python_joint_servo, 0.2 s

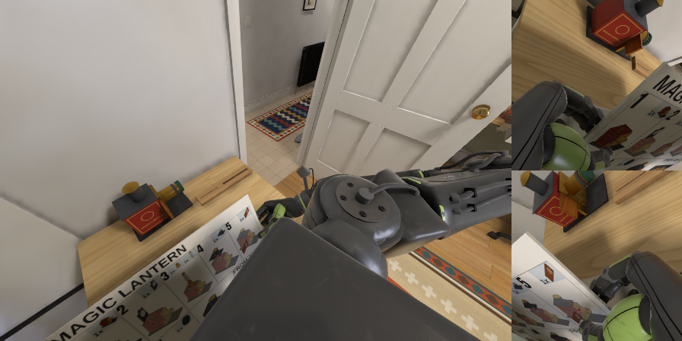R joints 90 131 -139 138 136 -28 5, 190 -227 949, 6 98 -21, 85 -16 -49, 19, tips 15 27 124, 23 62 125, 6 61 125, -10 40 66, -22 39 60. L joints -31 47 12 132 98 -58 46, 261 151 950, -29 -93 -21, -86 16 49, 15, tips 15 -30 125, 24 -61 126, 6 -60 126, -10 -40 66, -21 -39 60. Torso joints 445. Base. Head -52 47. Camera 69 -61 1414, 42 -54 -73, -79 -61 0
right.servo_j([1.574, 2.287, -2.429, 2.409, 2.380, -0.488, 0.083])
right.gripper.move(0.019)
right.move_thumb(0.015, 0.027, 0.124)
right.move_index(0.023, 0.062, 0.125)
right.move_middle(0.006, 0.061, 0.125)
right.move_ring(-0.010, 0.040, 0.066)
right.move_little(-0.022, 0.039, 0.060)
left.servo_j([-0.544, 0.820, 0.207, 2.307, 1.710, -1.009, 0.798])
left.gripper.move(0.015)
left.move_thumb(0.015, -0.030, 0.125)
left.move_index(0.024, -0.061, 0.126)
left.move_middle(0.006, -0.060, 0.126)
left.move_ring(-0.010, -0.040, 0.066)
left.move_little(-0.021, -0.039, 0.060)
torso.move(0.445)
base.move(0.000, 0.000, 0.000)
head.move(-0.915, 0.820)

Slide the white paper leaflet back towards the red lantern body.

right.servo_j([1.573, 2.287, -2.428, 2.408, 2.380, -0.489, 0.083])
right.gripper.move(0.012)
right.move_thumb(0.015, 0.031, 0.124)
right.move_index(0.023, 0.057, 0.125)
right.move_middle(0.006, 0.056, 0.125)
right.move_ring(-0.010, 0.040, 0.067)
right.move_little(-0.021, 0.039, 0.060)
left.servo_j([-0.545, 0.820, 0.208, 2.307, 1.711, -1.010, 0.798])
left.gripper.move(0.006)
left.move_thumb(0.015, -0.035, 0.125)
left.move_index(0.024, -0.056, 0.125)
left.move_middle(0.006, -0.054, 0.126)
left.move_little(-0.021, -0.039, 0.059)
